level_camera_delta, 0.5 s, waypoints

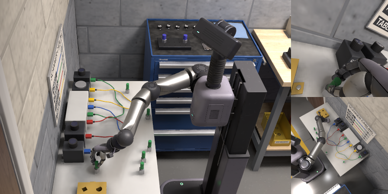R -151 1252 1033, -20 94 -29, -82 0 57, 9, tips 13 27 104, 20 49 104, 5 49 105, -8 34 51. Base. Camera 1311, 3 64 77, 100 -5 0

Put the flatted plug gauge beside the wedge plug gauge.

R580460560500500500491t500513496i499496499m499493497r500501497 B500500500
